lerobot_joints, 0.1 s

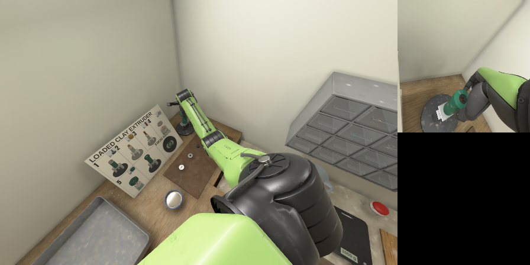R joints 39 18 63 -69 24, 672 -365 158, 0 0 -100, 85 -52 0, 32, tips 15 14 125, 15 77 125, 6 45 69, -10 42 62. Torso joints 866. Base. Head -38 52. Camera 109 -47 754, 49 -38 -78, -62 -79 0
{"j1.pos": 38.9, "j2.pos": 18.2, "j3.pos": 63.3, "j4.pos": -69.0, "j5.pos": 24.2, "grip.pos": 34, "thumb_x.pos": 15.2, "thumb_y.pos": 13.5, "thumb_z.pos": 124.9, "index_x.pos": 15.1, "index_y.pos": 77.1, "index_z.pos": 125.3, "middle_x.pos": 6.3, "middle_y.pos": 44.6, "middle_z.pos": 69.4, "ring_x.pos": -10.0, "ring_y.pos": 42.1, "ring_z.pos": 62.0, "t1.pos": 865.7, "forward.pos": 0.0, "left.pos": 0.0, "turn_left.pos": 0.0, "pan.pos": -38.2, "tilt.pos": 51.6}

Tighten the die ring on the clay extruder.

{"j1.pos": 38.9, "j2.pos": 18.2, "j3.pos": 63.2, "j4.pos": -69.1, "j5.pos": 24.2, "grip.pos": 29, "thumb_x.pos": -2.7, "thumb_y.pos": 18.0, "thumb_z.pos": 124.4, "index_x.pos": 31.5, "index_y.pos": 72.4, "index_z.pos": 125.3, "middle_x.pos": 6.3, "middle_y.pos": 44.6, "middle_z.pos": 68.7, "ring_x.pos": -10.0, "ring_y.pos": 42.1, "ring_z.pos": 61.7, "t1.pos": 865.7, "forward.pos": 0.0, "left.pos": 0.0, "turn_left.pos": 0.0, "pan.pos": -38.1, "tilt.pos": 51.6}
